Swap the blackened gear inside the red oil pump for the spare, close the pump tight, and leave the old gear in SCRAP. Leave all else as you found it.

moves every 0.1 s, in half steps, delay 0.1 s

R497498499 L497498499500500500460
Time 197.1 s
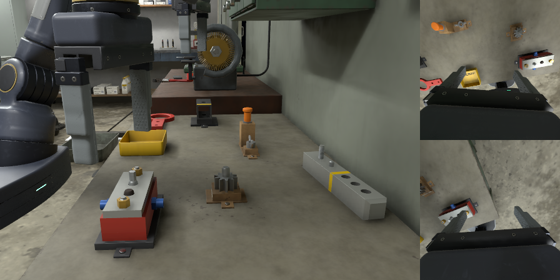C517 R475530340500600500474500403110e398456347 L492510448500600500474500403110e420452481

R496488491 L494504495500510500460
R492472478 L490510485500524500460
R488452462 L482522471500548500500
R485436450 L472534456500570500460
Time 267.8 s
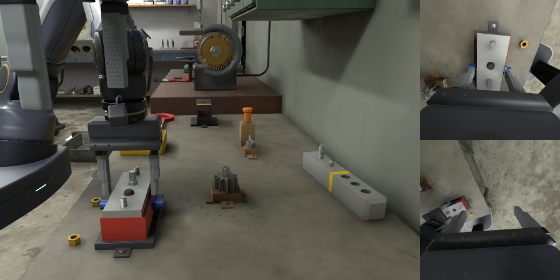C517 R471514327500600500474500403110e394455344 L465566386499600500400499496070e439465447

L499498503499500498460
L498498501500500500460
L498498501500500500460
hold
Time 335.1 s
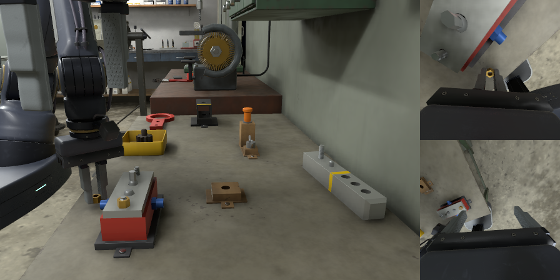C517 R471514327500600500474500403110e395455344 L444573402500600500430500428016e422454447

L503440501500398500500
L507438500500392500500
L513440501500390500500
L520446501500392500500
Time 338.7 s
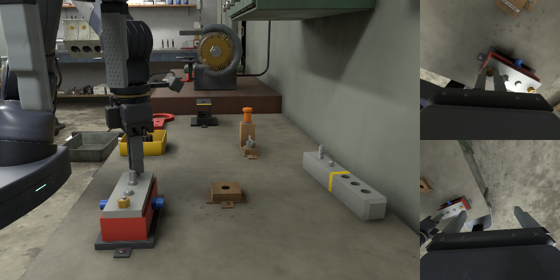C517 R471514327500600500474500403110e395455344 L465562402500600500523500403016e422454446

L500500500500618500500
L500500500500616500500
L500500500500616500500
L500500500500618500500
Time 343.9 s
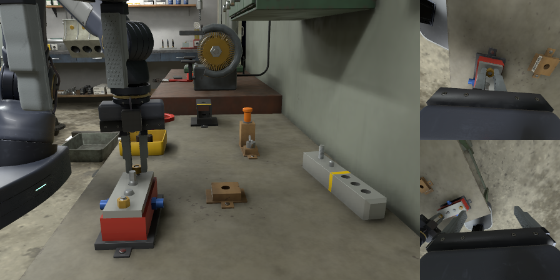C517 R471514327500600500474500403110e395455344 L465562402500600500600500505016e411455433

L499498503500620500500
L499498503500622500500
L499498503498624501500
L499498503498624501500
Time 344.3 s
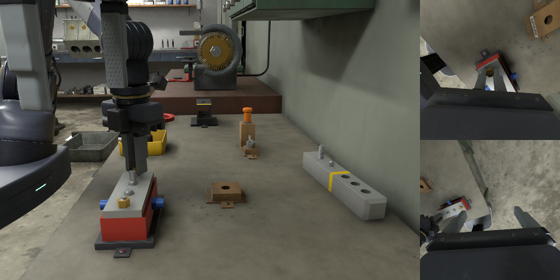C517 R471514327500600500474500403110e394455344 L465562402500600500570500429016e418454441

L499498503500626500500
L499498503500624500500
L499498503500626500500
L500498500500622500500
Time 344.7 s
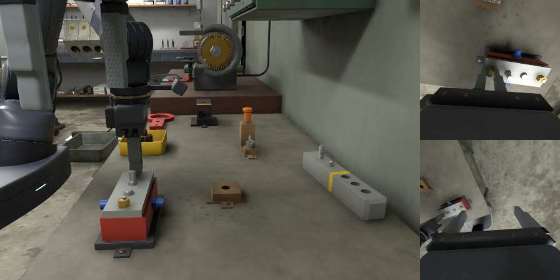C517 R471514327500600500474500403110e395455344 L465562402500600500490500401016e424455448

L500498500500624500500
L500498500500622500500
L500498500500624500500
L500498500500626500500
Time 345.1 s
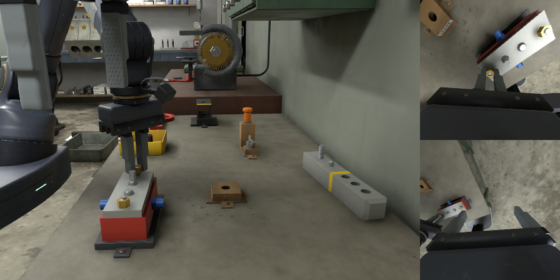C517 R471514328500600500474500403110e395455344 L465562403500600500417500444016e429456454

L500498500500624500500
L500498500500622500500
L498498501500624500500
L498498501500622500500
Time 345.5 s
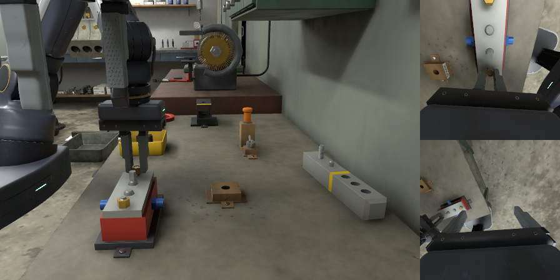C517 R471514327500600500474500403110e395455344 L465562403500600500407500538016e435459460

L497498499500626500500
L497498499500624500500
L497498499500626500500
L497498499500624500500
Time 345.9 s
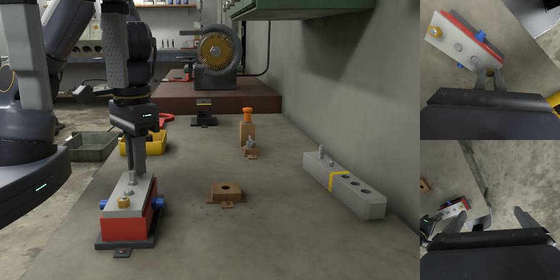C517 R471514328500600500474500403110e394455344 L465562403500600500460500592016e440462464

L497498499498622501500
L498498501498614501512
L498498501500574500500
L498498501500532500500
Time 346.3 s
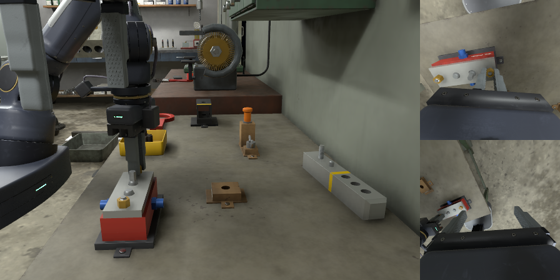C517 R471514328500600500474500403110e394455344 L465562402500600500532500595026e444466468

hold
hold
hold
L498500501500452500500
L497500502500402500500
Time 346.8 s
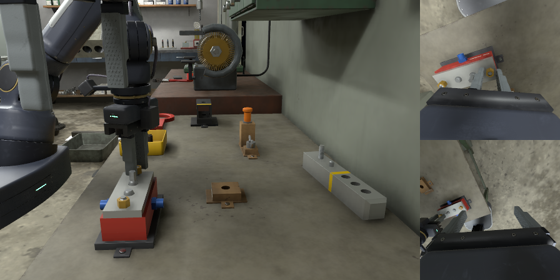C517 R471514328500600500474500403110e394455344 L465562402500600500533500595028e444466468

L497498499500378500500
L497498499500378500500
L498498501500376500500
L498498501500374500500
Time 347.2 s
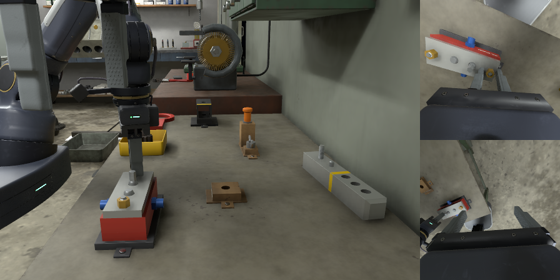C517 R471514327500600500474500403110e394455344 L465562402500600500451500587028e439462463

L498498501500378500500
L498498501500378500500
L498498501500376500500
L498498501500376500500
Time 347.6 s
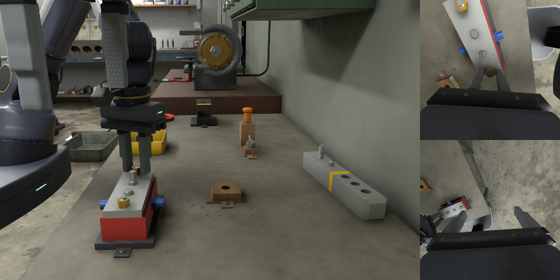C517 R471514327500600500474500403110e394455344 L465562402500600500402500518028e434458459

L498500501500376500500
L498500501500376500500
L498500501500376500500
L498498501500374500500e469492466
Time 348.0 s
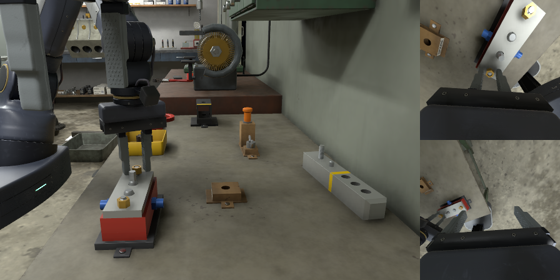C517 R471514327500600500474500403110e395455344 L465562402500600500423500437028e429456453

L499498503500376500500
L498498501500376500500
L498498501500376500500
L498498501500378500500
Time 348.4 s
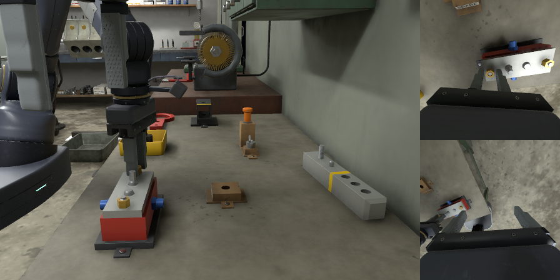C517 R471514327500600500474500403110e395455344 L465562402500600500499500400028e422455447

L498500501500378500500
L498500501500376500500
L498498501500378500500
L498498501500378500500
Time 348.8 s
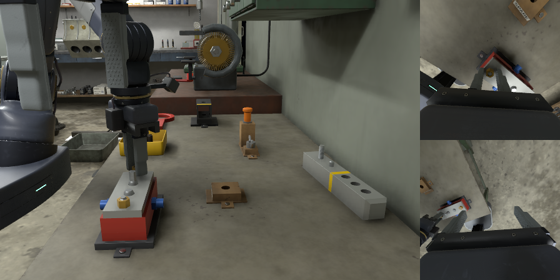C517 R471514327500600500474500403110e395455344 L465562402500600500576500435028e416454440

L498498501500376500500
L499500503500386500472
L499498503500428500500
L498500501500470500500
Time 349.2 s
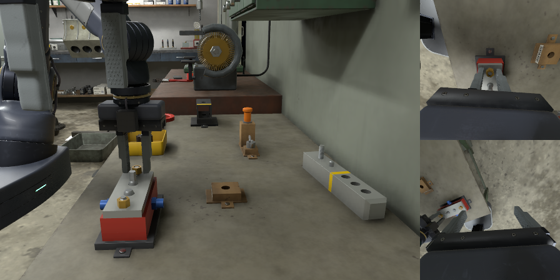C517 R471514327500600500474500403110e395456344 L465562402500600500599500515028e411455433

hold
hold
L499500503500500500500
L499500503500508500500
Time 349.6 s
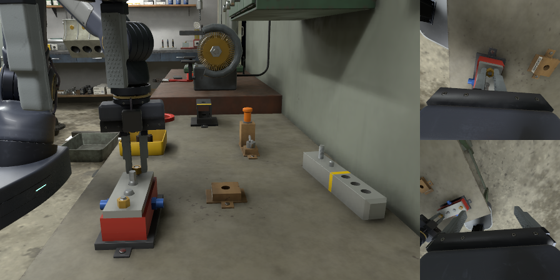C517 R471514327500600500474500403110e395455344 L465562402500600500599500517016e411455432

L499500503500548500500
L499500503500594500500
L498500501500618500500
L498500501500624500500
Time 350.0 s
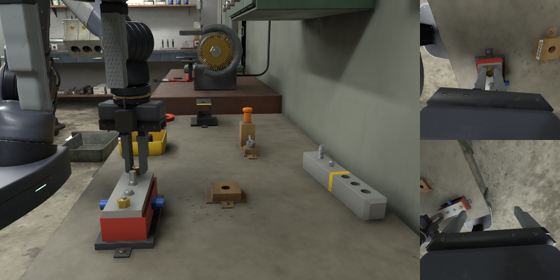C517 R471514327500600500474500403110e395456344 L465562402500600500589500454016e415455437

L498500501500624500500
L499500503500622500500
L499500503500624500500
L498500501500622500500
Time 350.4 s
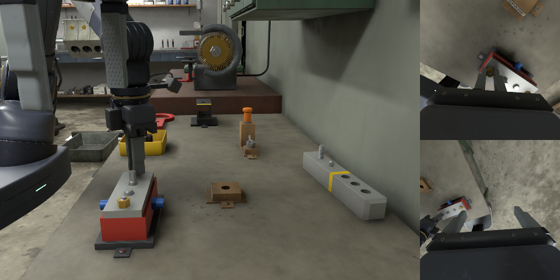C517 R471514327500600500474500403110e395456344 L465562402500600500522500403016e421455445

L498500501500624500500
L498500501500624500500
L498500501500622500500
L498500501500624500500
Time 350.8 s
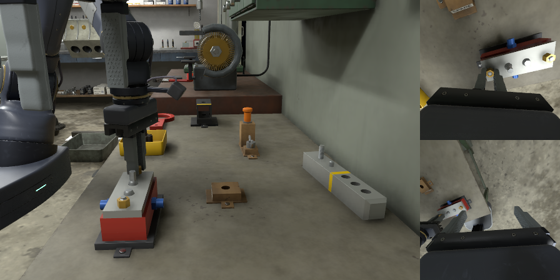C517 R471514327500600500474500403110e395456344 L465562402500600500448500414016e427456451

L498500501500624500500
L498500501500622500500
L498500501500622500500
L498500501500622500500
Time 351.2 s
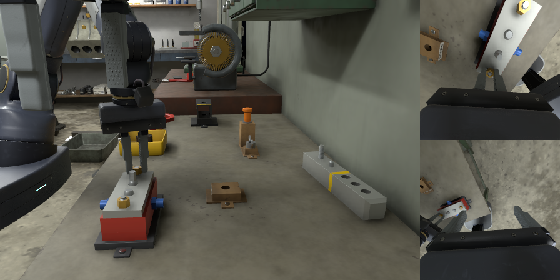C517 R471514327500600500474500403110e395455344 L465563403500600500400500496016e432458457

L498500501500624500500
L498500501500622500500
L498500501500624500500
L498500501500624500500
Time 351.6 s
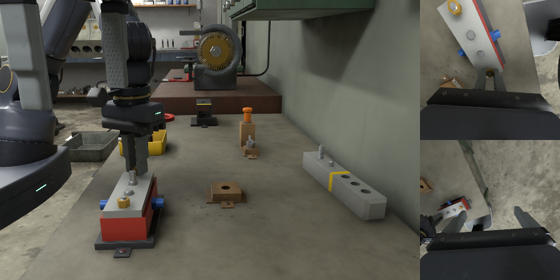C517 R471514327500600500474500403110e394455344 L465563403500600500424500565016e437461462

L498500501500626500500
L498500501500622500500
L498500501500624500500
L498500501500614500512
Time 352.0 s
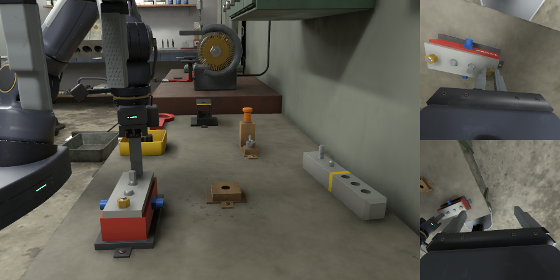C517 R471514327500600500474500403110e394455344 L465563402500600500512500599016e442465467

L498500501500574500500
L498500501500530500500
hold
L498498501500500500500
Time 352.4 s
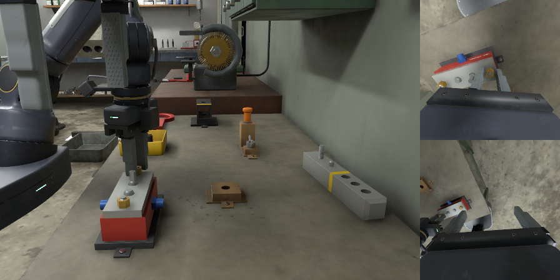C517 R471514328500600500474500403110e394455344 L465563402500600500535500594028e444467468

hold
L498498501500492500500
L497498499500452500500
L497498499500408500500
L498498501500382500500
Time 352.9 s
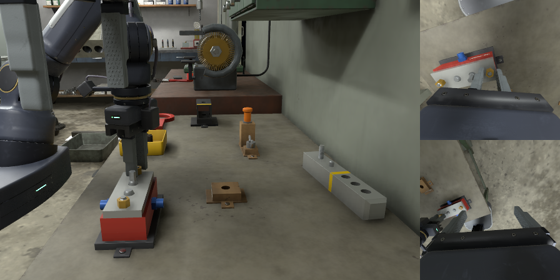C517 R471514328500600500474500403110e394455344 L465563402500600500514500599028e443465467

L498500501500376500500
L498500501500376500500
L498498501500374500500
L498498501502378499500
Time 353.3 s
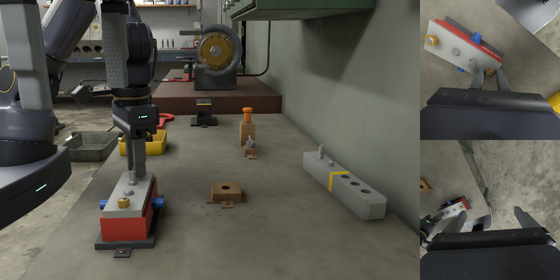C517 R471514327500600500474500403110e394455344 L465563402500600500433500574028e438461462

L498498501502378499500
L498498501500378500500
L498498501500374500500
L498500501500376500500
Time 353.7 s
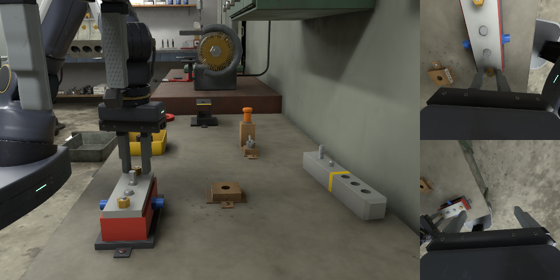C517 R471514327500600500474500403110e395455344 L465563403500600500400500498028e433458457

L498500501500374500500
L498498501500378500500e473488468
L498498501500378500500
L500498500500378500500
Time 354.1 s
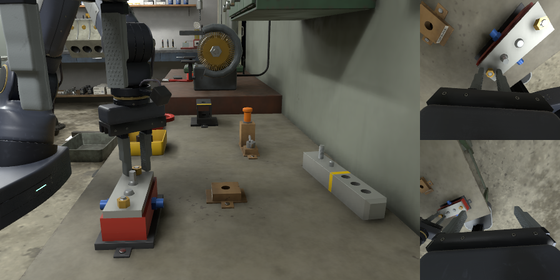C517 R471514328500600500474500403110e395455344 L465563402500600500438500421028e427456451

L498500501500376500500
L498498501500376500500
L498500501502376499500
L498500501502378499500
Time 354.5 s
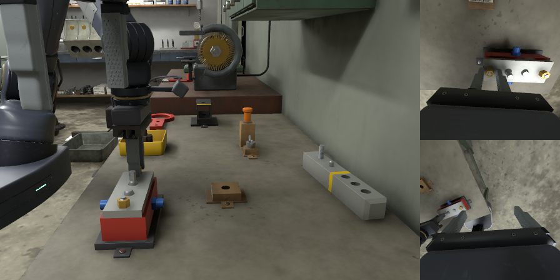C517 R471514327500600500474500403110e395455344 L465563402500600500521500402028e421455445

L498498501499378498500
L498498501499378498500
L499498503500376500500
L498500501500374500500
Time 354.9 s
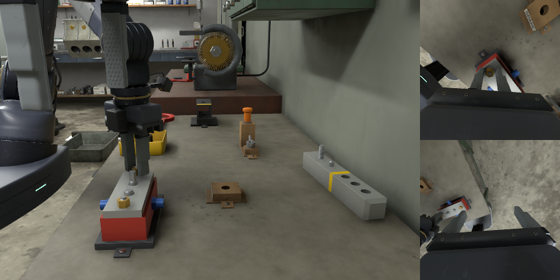C517 R471514327500600500474500403110e395455344 L465563402500600500588500452028e415454438

L498500501500382500472
L498498501500426500500
L499498503500472500500
hold
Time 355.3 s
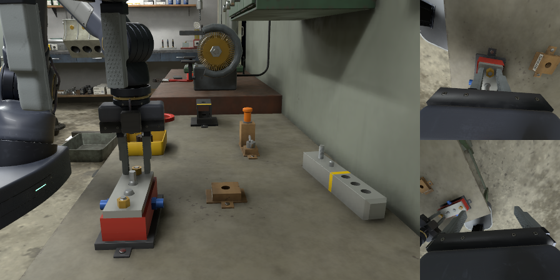C517 R471514327500600500474500403110e395455344 L465563402500600500599500517028e411455432

hold
hold
hold
hold
L498500501500548500500
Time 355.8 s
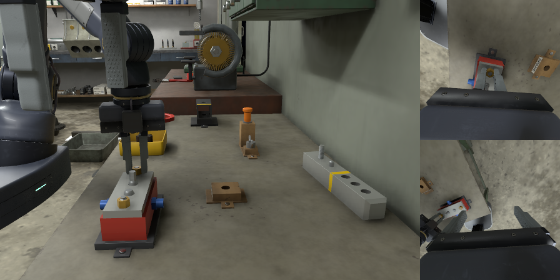C517 R471514327500600500474500403110e395455344 L465563402500600500599500517016e411455432

L498500501500596500500
L498500501500624500500
L498500501500624500500
L498500501500622500500
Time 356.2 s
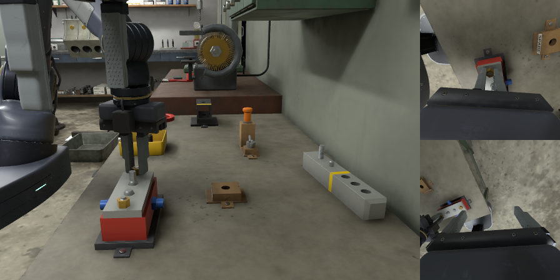C517 R471514327500600500474500403110e395455344 L465563402500600500589500454016e417454439

L498500501498622501500
L498500501498622501500
L498500501500624500500
L498500501500624500500
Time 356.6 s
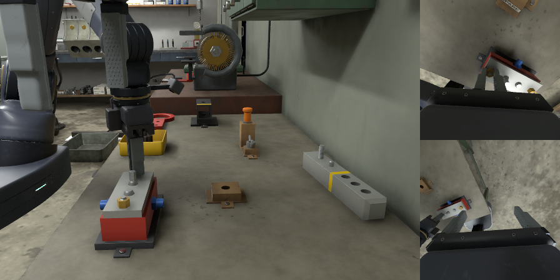C517 R471514327500600500474500403110e395455344 L465563402500600500522500403016e423455447

L498500501500624500500
L498500501500624500500
L498500501500624500500
L498500501500626500500
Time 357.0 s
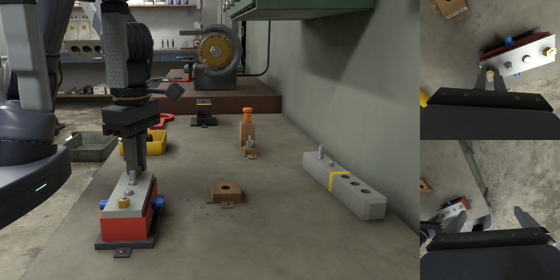C517 R471514327500600500474500403110e395455344 L465563402500600500439500420016e428456453

L498500501501622502500
L498500501501624502500
L498500501500622500500
L498500501500626500500
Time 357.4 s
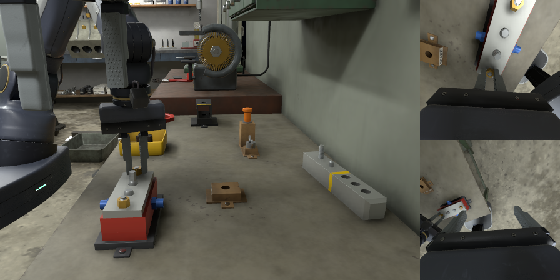C517 R471514327500600500474500403110e394455344 L465563402500600500400500495016e434459458

L498500501500624500500
L498500501500624500500
L498500501500622500500
L498500501500622500500
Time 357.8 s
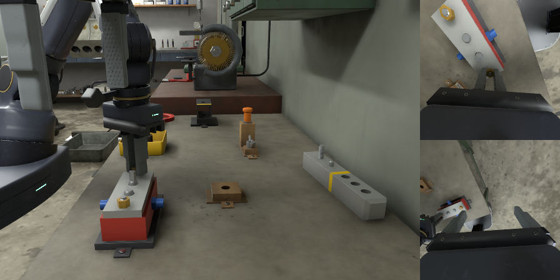C517 R471514327500600500474500403110e394455344 L465563402500600500432500574016e439462463

L498500501500624500500
L498500501501622502500
L498500501501616502512
L498500501500572500500
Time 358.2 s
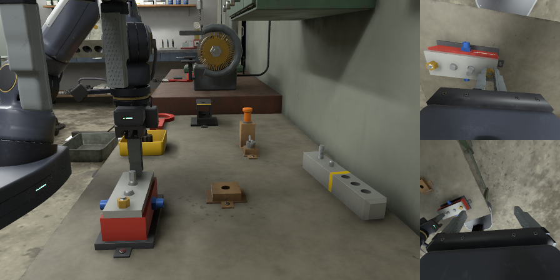C517 R471514328500600500474500403110e394455344 L465563402500600500513500599016e444466468

L498500501500528500500
L498500501500506500500
hold
L498498501
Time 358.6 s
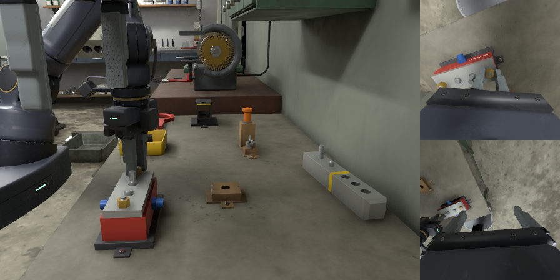C517 R471514327500600500474500403110e394455344 L465563402500600500535500594028e445467468

L498498501500492500500
L498498501500450500500
L498498501500406500500
L498498501500384500500
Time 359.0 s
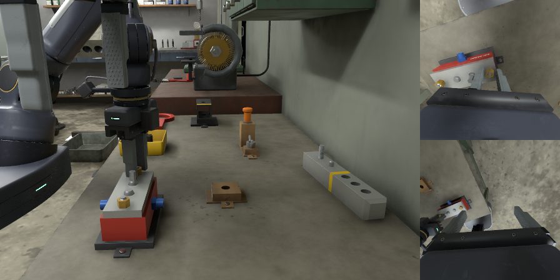C517 R471514328500600500474500403110e394455344 L465563403500600500513500599028e443465467

L498498501500378500500
L498498501500376500500
L500498500500374500500
L498500501500376500500
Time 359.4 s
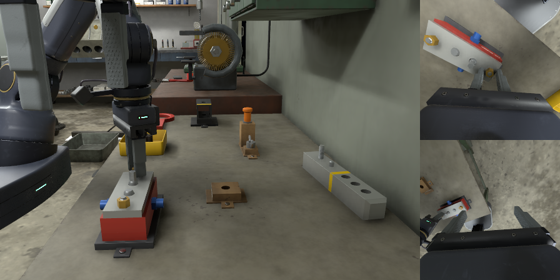C517 R471514328500600500474500403110e394455344 L465563403500600500433500575028e438461462

L498500501500376500500
L498498501502378499500
L498498501502378499500
L497498499500376500500
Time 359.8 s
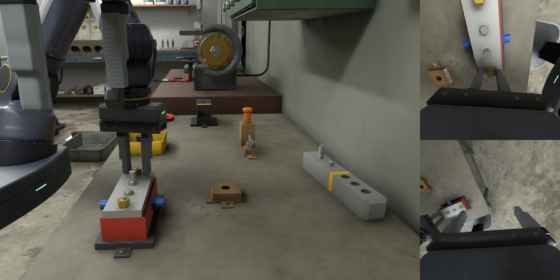C517 R471514328500600500474500403110e394455344 L465563403500600500400500497028e433458457

L498498501500378500500
L498498501500378500500
L498500501500376500500e469490466
L498500501500378500500
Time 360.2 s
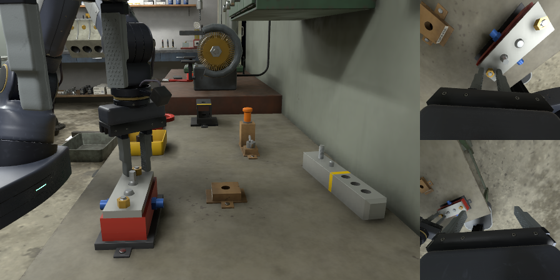C517 R471514327500600500474500403110e395455344 L465563402500600500438500421028e427456451

L498498501500376500500
L498498501500376500500
L498500501500378500500
L498500501502378499500
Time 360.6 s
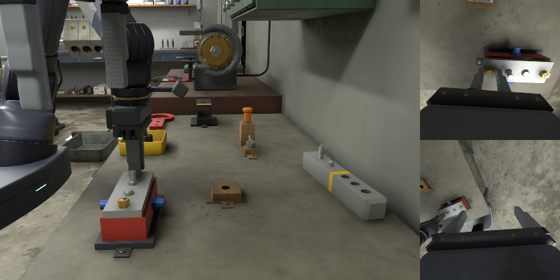C517 R471514327500600500474500403110e395455344 L465563402500600500521500402028e421455445

L498498501502378499500
L498498501500378500500
L499498503499376498500
L499498503499374498500
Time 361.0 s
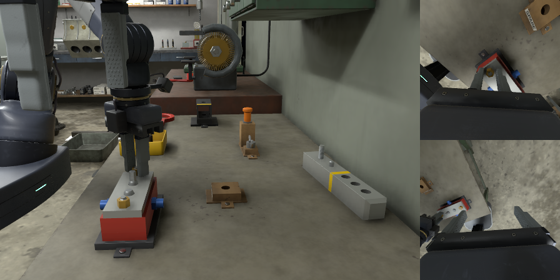C517 R471514327500600500474500403110e395455344 L465563402500600500588500453028e415455437

L498500501500384500472
L498500501500424500500
hold
L498498501500496500500
